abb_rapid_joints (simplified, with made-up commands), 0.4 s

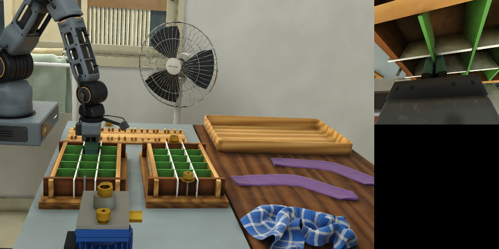R joints 32 29 129 0 22 -36, 353 -181 58, 0 0 -100, 6 -100 0, 3. Torso joints 502. Base. Camera 534 -1605 563, 8 96 -27, 100 -6 7
MoveAbsJ [31.8,28.8,128.7,0.2,22.4,-35.6], v10, fine, tool0;
g_MoveTo 3.3;
Set_torso [502.4];
Set_base [0.0,0.0,0.0];

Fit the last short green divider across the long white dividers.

MoveAbsJ [31.8,30.5,128.5,0.2,20.9,-35.6], v30, fine, tool0;
g_MoveTo 22.3;
Set_base [0.1,0.0,0.0];
